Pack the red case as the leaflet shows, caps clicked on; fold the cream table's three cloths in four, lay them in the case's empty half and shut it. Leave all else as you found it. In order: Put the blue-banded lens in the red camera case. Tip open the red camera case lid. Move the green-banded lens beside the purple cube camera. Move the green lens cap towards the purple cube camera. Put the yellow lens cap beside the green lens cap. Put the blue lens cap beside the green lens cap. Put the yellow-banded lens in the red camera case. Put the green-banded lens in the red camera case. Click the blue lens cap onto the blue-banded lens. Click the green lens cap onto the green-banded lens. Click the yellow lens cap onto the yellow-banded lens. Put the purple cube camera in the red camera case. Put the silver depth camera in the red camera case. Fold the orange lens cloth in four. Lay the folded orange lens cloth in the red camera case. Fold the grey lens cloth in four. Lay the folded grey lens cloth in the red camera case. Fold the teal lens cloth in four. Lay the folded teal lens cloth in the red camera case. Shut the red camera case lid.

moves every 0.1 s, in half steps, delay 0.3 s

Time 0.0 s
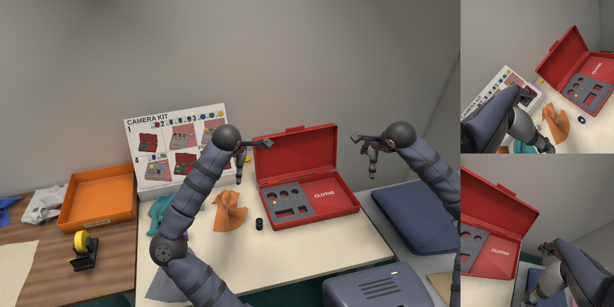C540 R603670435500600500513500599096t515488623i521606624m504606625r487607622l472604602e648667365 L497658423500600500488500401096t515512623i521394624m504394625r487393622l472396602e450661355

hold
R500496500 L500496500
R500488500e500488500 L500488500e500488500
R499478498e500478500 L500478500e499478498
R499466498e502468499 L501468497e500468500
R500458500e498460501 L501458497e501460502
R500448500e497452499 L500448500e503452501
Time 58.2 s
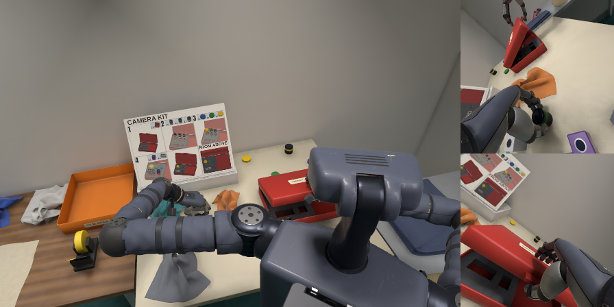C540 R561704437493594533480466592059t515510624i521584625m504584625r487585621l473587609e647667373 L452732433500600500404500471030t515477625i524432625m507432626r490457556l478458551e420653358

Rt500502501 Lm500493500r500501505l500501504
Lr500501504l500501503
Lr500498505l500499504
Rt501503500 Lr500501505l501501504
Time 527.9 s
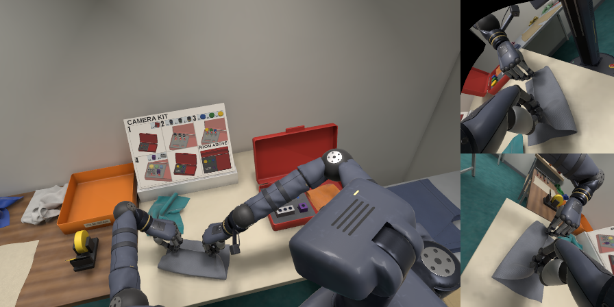C540 R472729393499600500401499513000t515553619i525554625m504553624r487550621l472552609e568649410 L432729398507600499400507503000t514453621i520441625m504445624r487448622l472446609e426684329

R505516527501502502500e508508502 L504514525
R503516528501502502500 L504514525501502502500
R503516523 L503514523
R502510521501500502500 L501508520
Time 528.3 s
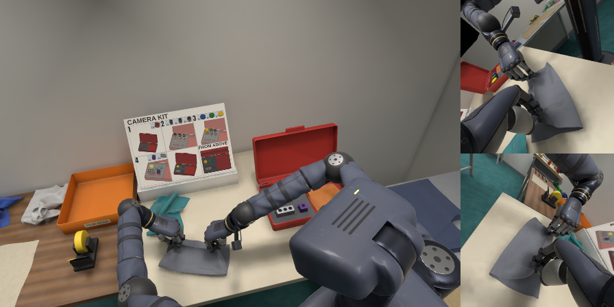C540 R472732399498600500401498513000t515553619i525554625m504553624r487550621l472552609e569651411 L433733404507600500400507503000t514453621i520441625m504445624r487448622l472446609e431682336

R503508514 L501508511
L500504504
hold
hold
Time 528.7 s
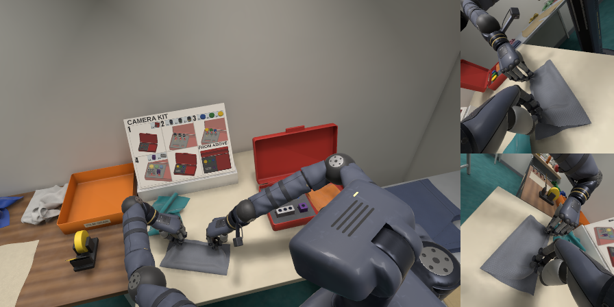C540 R473735403497600500401497513000t515553619i525554625m504553624r487550621l472552609e570653411 L433735408506600499400506504000t514453621i520441625m504445624r487448622l472446609e434681341

hold
Rt504518490i495484493
Rt503506496i496491495m500500499r500506501l499506501 Lt503488494i500512495m500501499r500494501l499495501
Rt501484504i498507500m500508501r500511501l498515501 Lt501510502i501497499m500489501r500489500l498487501
Rt502469506i500518501m500520502r500523501l500521500 Lt500526504i501486500m500486501r500479500l500482500
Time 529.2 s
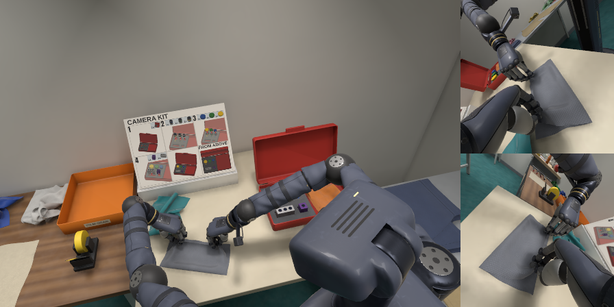C540 R473735403497600500401497513000t515553619i524554625m504553624r487550621l472552609e570653411 L433735408506600500400506504000t514453621i520441625m504445624r487448622l472446609e435681342

R500500500t502464506i499520501r501518500 Lt500529504i500484500m501484501
Rt501472503i499515500m500514501r501511499l501510499 Lm500489501r500488500l501492499
Rt500490500i499505499r500505499l501505500 Lt500508500i500496500l501494499
Rt500499500l501503500 Lm500498500
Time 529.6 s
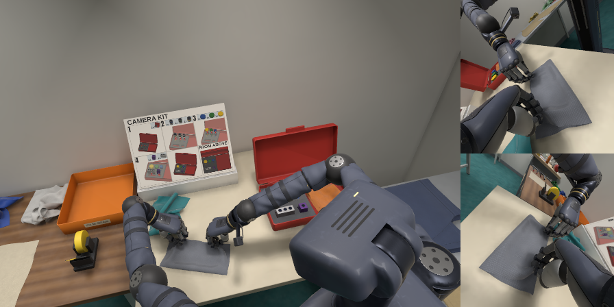C540 R473735403497600500401497513016t515534623i522566626m504566625r487567623l471569610e570653411 L433735408506600500400506504019t515468624i521433625m504434625r487432622l471431610e435681342

Ri500499500
hold
hold
hold
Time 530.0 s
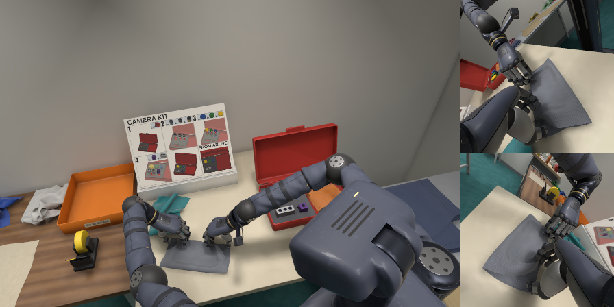C540 R473735403497600500401497513041t516518625i521575625m504575625r487575622l472577609e570653411 L433735408506600500400506504040t515481624i521426625m504426625r487425622l472424609e435681342

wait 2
R500488500 L500488500
R500476500 L501476502
R500470500 L500468500
R502468499 L502468499
R500472500 L500472500
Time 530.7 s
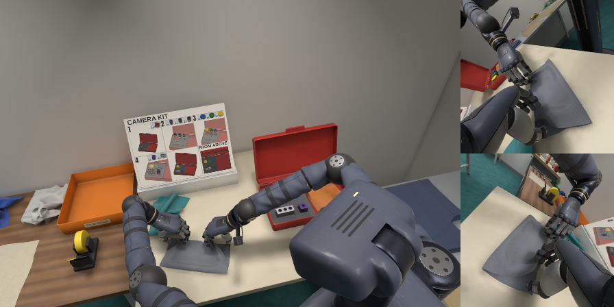C540 R473733403497600500401497513040t516519625i521575625m504575625r487575622l472577609e571652411 L433733408506600500400506504041t515481624i521426625m504426625r487425622l472423609e435680342

R500478500 L500478500
R500488500 L500488500
hold
hold
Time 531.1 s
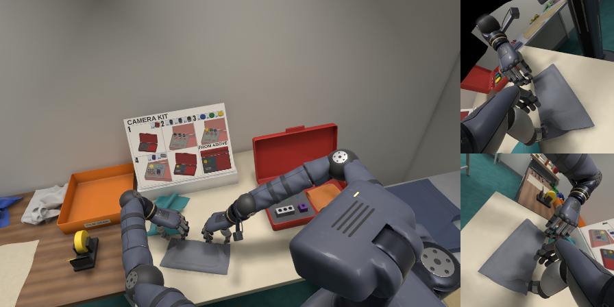C540 R473727403497600500401497513040t516519625i521575625m504575625r487575622l472577609e572649411 L433727408506600500400506504041t515481624i521426625m504426625r487425622l472423609e433679341

L496490497500490500500
L490482494500482500500e478498471
L482474487500474500500
L479470486500468500500
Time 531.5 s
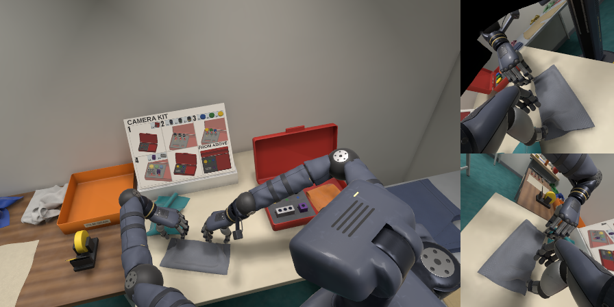C540 R473727404497600500401497513040t516519625i521575625m504575625r487575622l472577609e572648411 L433726408506600500400506501041t515481624i521426625m504426625r487425622l472423609e432679340

L479468486500466500500
L481468485500466500500
L481466485501466502500
Rt499499500i500501500m500501500r500502500l500502500 L479470486499464503500
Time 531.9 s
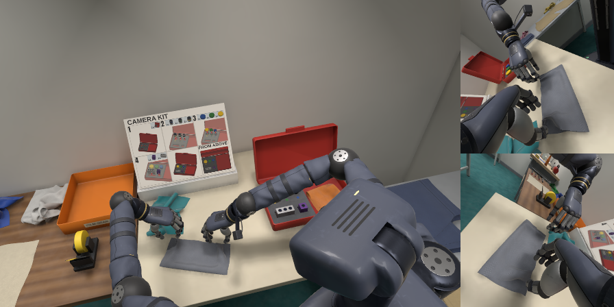C540 R473727403497600500401497513040t516519625i521575625m504575625r487575622l472577609e572648411 L429720406506600501402506479041t515481624i521426625m504426625r487425622l472423609e425679330

R494498497 L479474486500464500500
R484500495500502500500t500496500i500504500m500504500r500504500l500504500 L480480488500466500500
R474502494t500496500 L481484490500466500500
R468502492i500503500m500503500e469500489 L481488490500466500500
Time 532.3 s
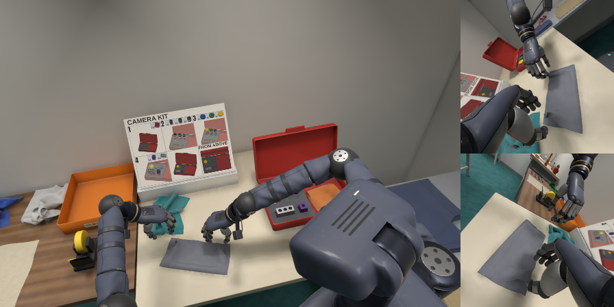C540 R473727403497600500401497513041t515519625i521575625m504575625r487576622l472578609e572648411 L425714403504600502410504457041t515481624i521426625m504426625r487425622l472423609e421679322

R467502488t500495500i500504500m500504500r500504500l500504500 L483490489500466500500e484494457
R467500488500502500500t500497500 L483490489500466500500
R468502490t500494500i500506500m500506500r500506500l500506500 L484490491500466500500
R468502492t500497500i500503500m500503500r500503500l500503500 L482490492498466501500
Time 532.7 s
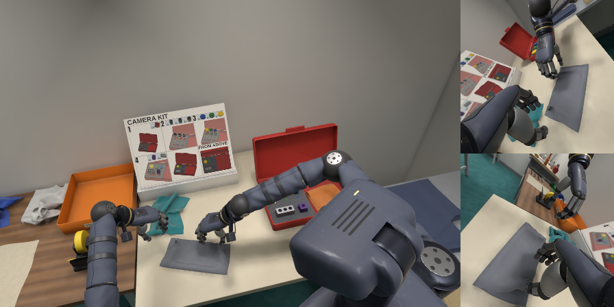C540 R466727401497600500401497514050t515514625i521579625m504580625r487580622l472582609e565649409 L420710400503600503426504433041t515481624i521426625m504426625r487425622l472423609e416679311

R468502490t500494500i500506500m500506500r500506500l501503500 L482488492498466501500
R468502490500502500500t500496500i500503500m500503500r500503500l500502500 L483488489500466500500
R469504489t500493500i500507500m500506500r500506500l500505499e470518487 L483490489500466500500
R470508491t500496500i500504500e476532490 L483490489500466500500
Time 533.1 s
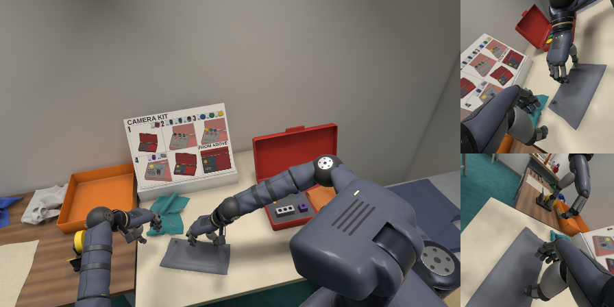C540 R459728399497600500401497515061t515509625i521585625m504585625r487586622l472588609e559651406 L416708399502600502445503416041t515481624i521426625m504426625r487425622l472423609e414678304

R476516493500500500500t500496500i500504500m500505500r500504500l500504498e486542491 L484490491501466502500
R484524495i500502500e487550493 L484490491499466503500
R492530498e500550496 L484490491498466501500
R497532499l501499501e505548497 L484490491500468500500
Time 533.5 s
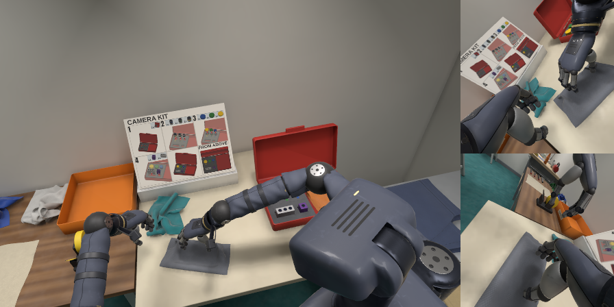C540 R453729397498600500401498516073t515503625i521591625m504591625r487591622l472592608e554657404 L412706396501600503469503405041t515481624i521426625m504426625r487425622l472423609e412676297

R501524502e501538497 L485490492500474500500
R502518499l500499501e504530498 L493496495500484500500
Rl499501500 L497496499500492500500
R500502500
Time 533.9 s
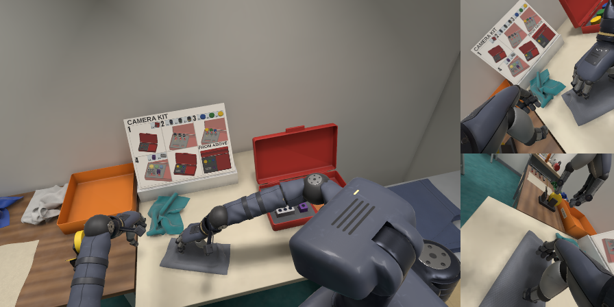C540 R452736397498600500401498516075t515502625i521592625m504593625r487592622l473593608e554667403 L409704394500600502491502400041t515481624i521426625m504426625r487425622l472423609e411674292

L500500500
Rl500501500
hold
R500504500
R500508500
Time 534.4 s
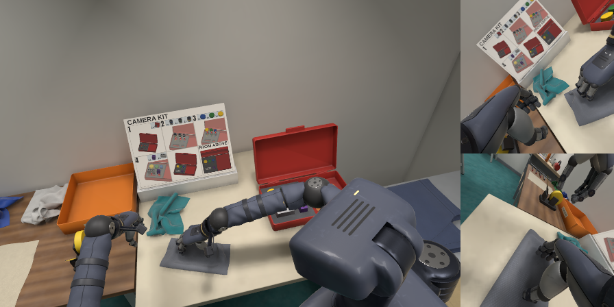C540 R452737397497600500401497516076t515502625i521592625m504593625r487592622l472594608e554668403 L408704394500600502495502400041t515481624i521426625m504426625r487425622l472423609e411674292

R502510499
R502510499
R500508500
R500510500
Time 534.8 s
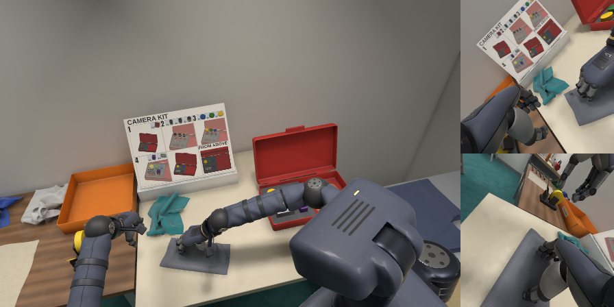C540 R452738397497600500401497516075t515502625i521592625m504593625r487592622l472593608e554669403 L408704394500600502495502400041t515481624i521426625m504426625r487425622l472423609e411674292

Rt501500500
Rt501502500i500498500m500498500r500499500l500499500
R503510501t501511501i500494501m500497500r500495500l500496501
Rt502524499i499488500m500493499
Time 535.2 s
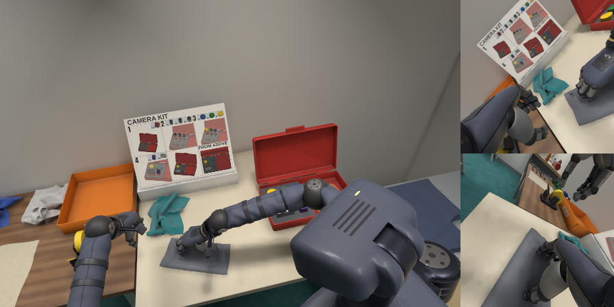C540 R451738397498600500401498516076t514501625i521592625m504593625r487592622l472593608e553670402 L408704394500600503495502400041t515481624i521426625m504426625r487425622l472423609e411674292

R501512502t502531498i499485500m501492500r500495500l500499500
Rt502531496i500486499m501491499r500496500l499500499
Rt502519496i500488498m500489499r500489500l499493499
Rt501507498m500490499r500487500l499493499
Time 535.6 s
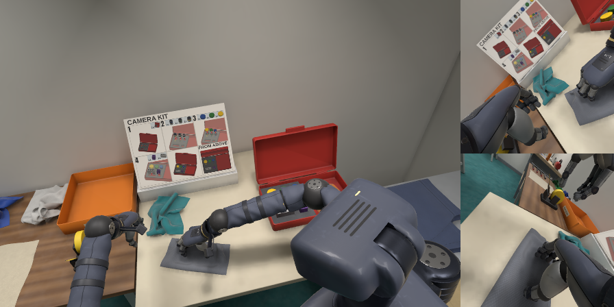C540 R452738397498600500401498516052t515516624i520581626m504586625r487587622l473585610e553670402 L408704394500600503495503400041t515481624i521426625m504426625r487425622l472423609e411674292

Rt500495501i500498500m500496500r500493500l500495499
Rt499482503i500509501m500505501r500505500l500506500
Rt499475503i501515501m500510501r500511500l500510500
R503508501t499475502i501516501m500510501r500510500
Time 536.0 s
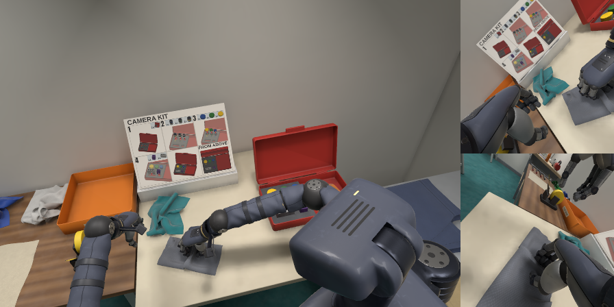C540 R451739397497600500401497516024t516534621i520570624m504576624r487575622l473578610e554670402 L408704394500600502495502400041t515481624i521426625m504426625r487425622l472423609e411674292

Rt499476501i500510500m500507500l500504499
Rt499480500i500503500m500502500
Rt500484500
Rt500497500i500497500m500497500r500498500l500499500
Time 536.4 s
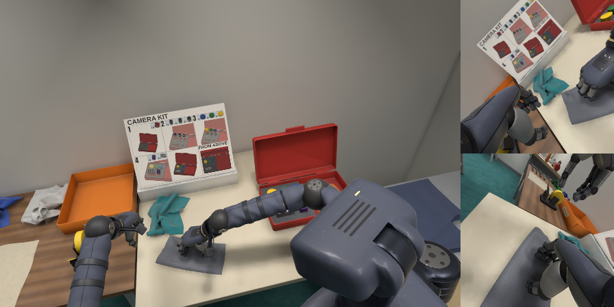C540 R451738397497600500401497516059t515512624i521587625m504587625r487586622l473588610e553670402 L408704394500600503495503400041t515481624i521426625m504426625r487425622l472423609e411674292

R503508501t501513500i500495500m500498500r500495500l500496500
Rt502529499i500489500m500495500l500496500
R501510502t503540494i500483499m500492499
Rt503535493i500484498m500490499r500496500l500496500
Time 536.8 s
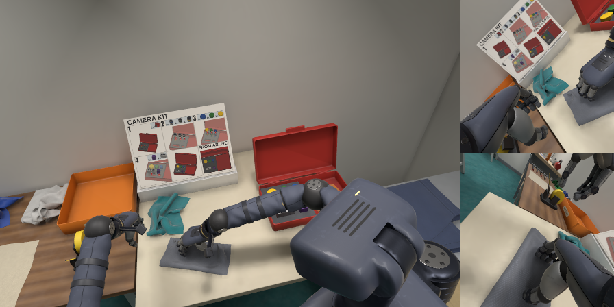C540 R451738397498600500401498516067t515503624i521585625m504585625r487585622l473586610e553670402 L408704394500600502495502400041t515481624i521426625m504426625r487425622l472423609e411674292

Rt501518496i500489498m500490499r500491500l500491500
Rt500502500m500493500r500489500
Rt499491504i500501501m500498501r500495500
Rt498480505i500509502m500504502r500503500l500503500
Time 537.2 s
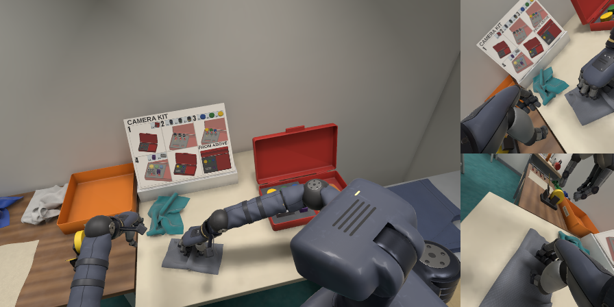C540 R451739397497600500401497516014t517542618i521568624m504575624r487579622l473580610e554670402 L408704394500600502495502400041t515481624i521426625m504426625r487425622l472423609e411674292

Rt498475505i500513502m500508502r500508500l500507500
Rt499477503i500513501m500508501r500507500l500507500
Rt499479501i500510500m500507500
Rt500482500i500503500m500503500
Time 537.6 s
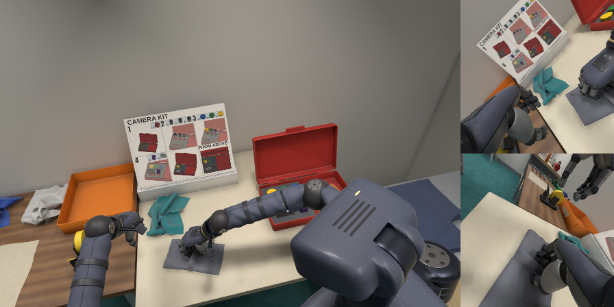C540 R451739397497600500401497516030t516529623i521573625m504576625r487577622l472579610e554670402 L408704394500600503495502400041t515481624i521426625m504426625r487425622l472423609e411674292

Rt500484500m500501500
Rt500495501i500496500m500497500r500498500l500498500
Rt501510500m500498500r500496500l500496500
R503512501t502525497i500491499m500496499
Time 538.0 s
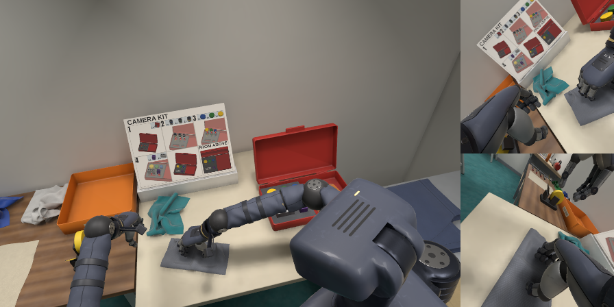C540 R451738397497600500401497516053t515513624i521582625m504582625r487580622l472583609e553670402 L408704394500600503495502400041t515481624i521426625m504426625r487425622l472423609e411674292

Rt503536492i500487498m500493498
Rt503535490i500485497m500491498r500497500l500497500
Rt501518495m500492499r500494500l500494500
R503508501t499499502i500496500m500495501r500493500l500492500
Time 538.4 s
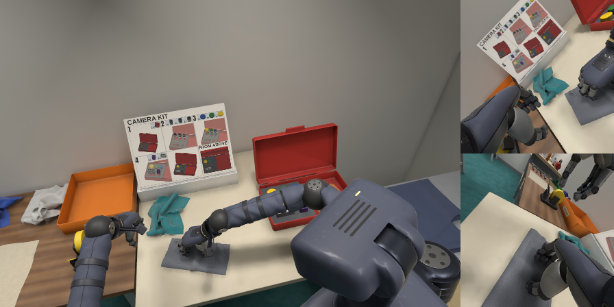C540 R452739397498600500401498516038t515523623i521575625m504578625r487577622l472579609e553670402 L408704394500600503495502400041t515481624i521426625m504426625r487425622l472423609e411674292

R504510500t499490505i500501501r500493500l500493500
Rt499489505i500502502r500494500l500494500
R503512501t499491504
Rt499493503i500503502r500497500
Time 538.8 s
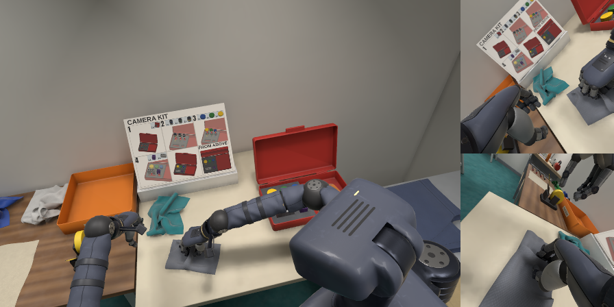C540 R451739397497600500401497516008t516543619i521564623m504569623r487570622l472571610e554670402 L408704394500600502495502400041t515481624i521426625m504426625r487425622l472423609e411674292

R503514501t499494502m500500501l500498500
Rt499494502
Rt499491502i500505501m500501501r500502500l500501500
R503514501t499486502i500508501m500504501r500507500l500507500
Rt499483502i500510501m500506501r500509500l500510500
R503512501t499483502i500509501m500506501r500508500
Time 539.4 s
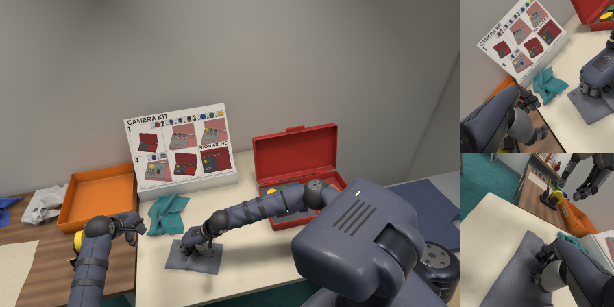C540 R451739397496600500401496516014t516537622i521564624m504568624r487565622l472567610e554670402 L408704394500600503495503400041t515481624i521426625m504426625r487425622l472423609e411674292

Rt500484502i500507501m500505501
Rt500485502i501505500
Rt500486502i501504500
Rt500493502i500501500r500497500l500498500
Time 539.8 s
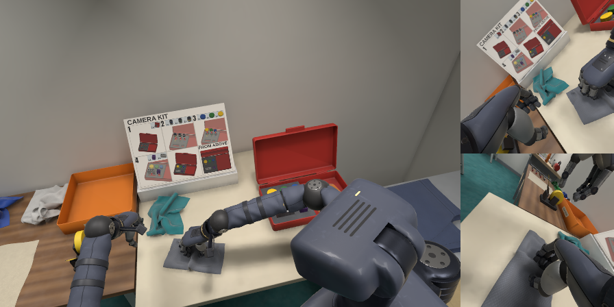C540 R451739397497600500401497516031t515526623i521573625m504573625r487574622l472576610e554670402 L408704394500600503495502400041t515481624i521426625m504426625r487425622l472423609e411674292

Rt501506500i500495500m500498500r500494500l500495500
R503514501t502518497i499488499m500495499
R503512501t503528492i499484497m500492498
Rt503528490i499485496m500491497r500498500l500498500
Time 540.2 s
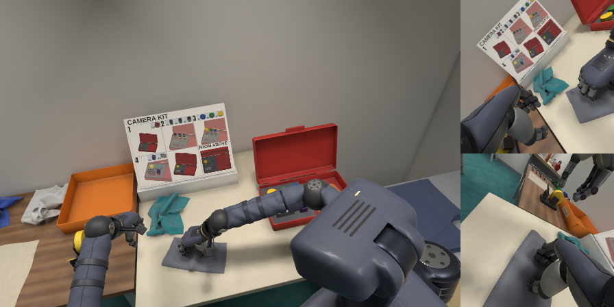C540 R451738397497600500401497516040t515521624i521576625m504575625r487574622l472576610e553670402 L408704394500600503495503400041t515481624i521426625m504426625r487425622l472423609e411674292

Rt501514496i500491498m500493499r500496500l500495500
R503508501t499498502i500498500m500497501r500495500l500494500
Rt499493504i500500501m500500502r500495500
R503510501t499492504m500500501r500496500l501496500
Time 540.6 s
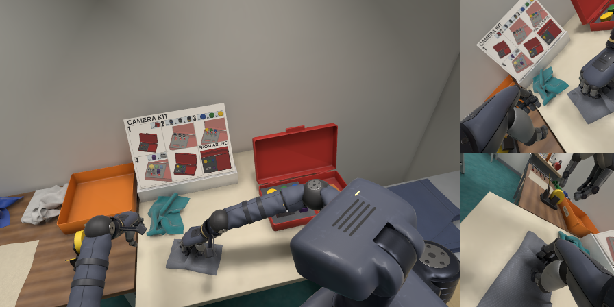C540 R451739397497600500401497516002t517546617i520561623m504566623r487569622l472571610e554670402 L408704394500600502495502400041t515481624i521426625m504426625r487425622l472423609e411674292

Rt499492503i501501501r500497500
R503512501i501502501
Rt499493502i500503501m500502501r500501500l500501500
Rt499489503i500506502m500503502r500504500l500504500
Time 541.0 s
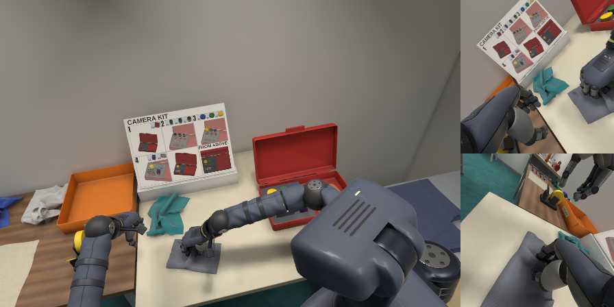C540 R451739397497600500401497516007t516540621i521561624m504564624r487562622l473564610e554670402 L408704394500600503495502400041t515481624i521426625m504426625r487425622l472423609e411674292

Rt499487503i500507502m500504502r500507500l500507500
R503512501t499486503i500507502
R503512501t499486502i501506501m500504501
R503512501t499486502i501506501m500504501
R503512501t500487502
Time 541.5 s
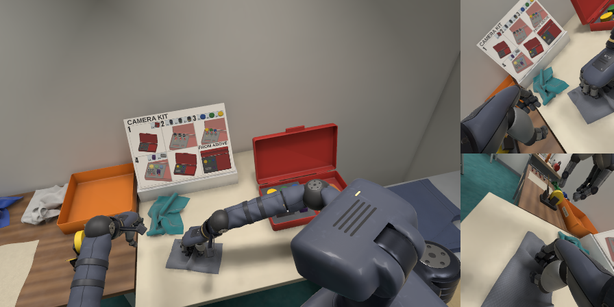C540 R451739397496600500401496516015t515535623i521564625m504566625r487567622l473569610e554670402 L408704394500600503495503400041t515481624i521426625m504426625r487425622l472423609e411674292

Rt500493502i500501500m500501500r500496500l500497500
R503512501t501505500i499495499m500498500r500494500l500494500
Rt502515496i499490497m500495498
R503510501t503524492i499486496m500492498
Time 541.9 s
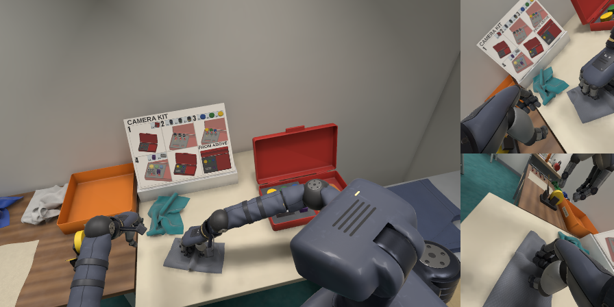C540 R451738397497600500401497516027t515527624i521570626m504569625r487568622l473570610e554670402 L408704394500600502495502400041t515481624i521426625m504426625r487425622l472423609e411674292

R501510502t503525491i500487496m500493498r500498500
Rt502518493i500490497m500494499l500498500
R503508501t501512495i500491498r500497500l500497500
Rt500508497i500493499m500497500l500497500
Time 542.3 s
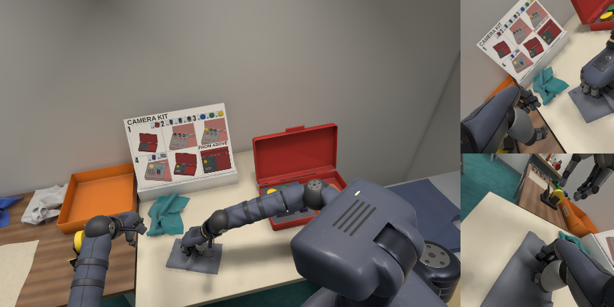C540 R451739397497600500401497516003t517543619i520559623m504563623r487563622l473565610e554670402 L408704394500600502495502400041t515481624i521426625m504426625r487425622l472423609e411674292

R500510500t500503499i500495499m500498500r500497500l500497500
R500512500t499499501i500497500m500499501r500497499l500497500
Rt499499501
Rt499497502i500499501m500501501r500499500l500500499
Rt499491503i500505502m500499502r500496500l500495500
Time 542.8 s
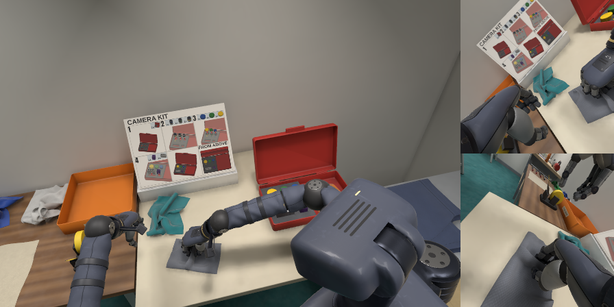C540 R451739397497600500401497516002t517543621i521559624m504560624r487560622l473561610e554670402 L408704394500600503495502400041t515481624i521426625m504426625r487425622l472423609e411674292

Rm500498501r500495500l500495500
Ri500505501m500497501r501494500l500495500
Rm500496501r501494500l500494500
Rm500496501r500494500l500494500
Rm500496501r500494500
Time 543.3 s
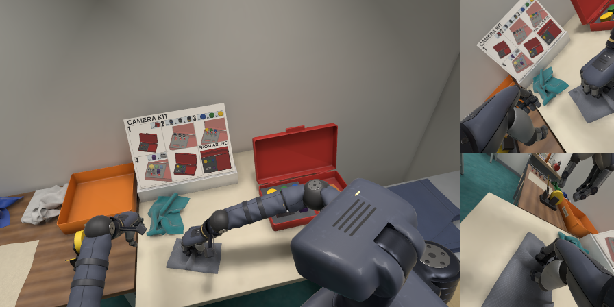C540 R451739397496600500401496516005t516538623i521560625m504558625r487555622l472555610e554670402 L408704394500600503495503400041t515481624i521426625m504426625r487425622l472423609e411674292

R505514502m500496500
R505512502t499497501i500501500m500501500r500502500l500501500
Rt501510497i500494498m500498498r500505499l500506500
Rt502522491i500487496m500495497
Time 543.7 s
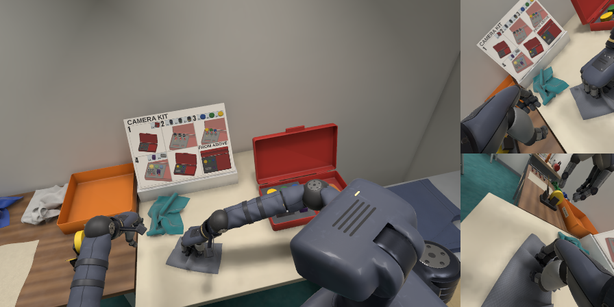C540 R451738397496600500401496516006t516537623i521562625m504553625r487548622l472549609e554670402 L408704394500600503495502400041t515481624i521426625m504426625r487425622l472423609e411674292

R503512501t503530485i499483494m500491496
hold
hold
Ri500485494l500499500
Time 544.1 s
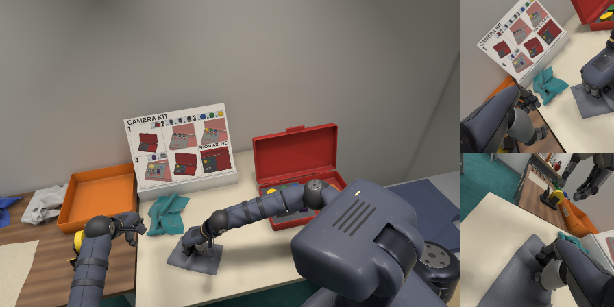C540 R451739397497600500401497516001t516540622i521559624m504553624r487552621l472554609e554670402 L408704394500600502495502400041t515481624i521426625m504426625r487425622l472423609e411674292

Rt504528486r500499500
Rm502490496
hold
Ri500484494l500499500
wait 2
R501504502
